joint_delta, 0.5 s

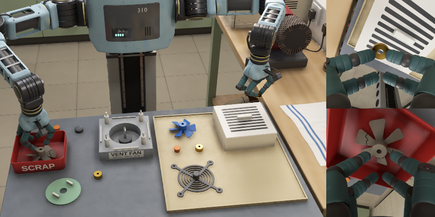R joints 100 60 -108 94 -85 89 -84, 473 -337 64, -13 -8 -99, 45 -89 1, 28, tips 19 -22 131, 19 22 131, -19 10 128, -19 -11 128. L joints 125 81 -119 112 -83 93 -31, 414 376 135, 0 0 -100, 49 -87 0, 11, tips 19 13 108, 19 -14 109, -19 -10 106, -19 11 107. Torso joints 682. Base. Camera 1542 -82 977, -79 11 -61, 13 99 0

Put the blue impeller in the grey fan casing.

R543410531541559545627510t500495500i500505500m500516503r500485503 L499500499500499498500489t500497498i500505497m500499500r500501500 T501 B500500500
